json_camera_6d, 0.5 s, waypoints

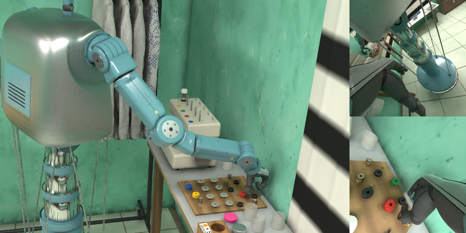R 292 277 1841, -6 92 39, 76 -21 62, 15, tips 17 25 106, 18 68 108, 6 43 74. L -517 34 2173, -13 88 45, -61 -43 67, 96, tips 15 12 123, 21 -106 124, 4 -106 125. Base. Camera 1752, 6 -92 -40
{"right": {"position": [0.292, 0.277, 1.841], "rotation": [-0.653, -0.333, 0.681, 0.755, -0.213, 0.620], "gripper": 0.015, "thumb": [0.017, 0.025, 0.106], "index": [0.018, 0.068, 0.108], "middle": [0.006, 0.043, 0.074]}, "left": {"position": [-0.517, 0.034, 2.173], "rotation": [-0.781, 0.188, -0.595, -0.611, -0.428, 0.666], "gripper": 0.096, "thumb": [0.015, 0.012, 0.123], "index": [0.021, -0.106, 0.124], "middle": [0.004, -0.106, 0.125]}, "base": [0.000, 0.000, 0.000]}

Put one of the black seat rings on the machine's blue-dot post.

{"right": {"position": [0.291, 0.301, 1.856], "rotation": [-0.652, -0.333, 0.681, 0.756, -0.214, 0.619], "gripper": 0.015, "thumb": [0.017, 0.025, 0.106], "index": [0.017, 0.069, 0.108], "middle": [0.006, 0.043, 0.074]}, "left": {"position": [-0.517, 0.034, 2.173], "rotation": [-0.781, 0.189, -0.595, -0.611, -0.428, 0.666], "gripper": 0.096, "thumb": [0.015, 0.012, 0.123], "index": [0.021, -0.106, 0.124], "middle": [0.004, -0.106, 0.125]}, "base": [0.000, 0.000, 0.000]}
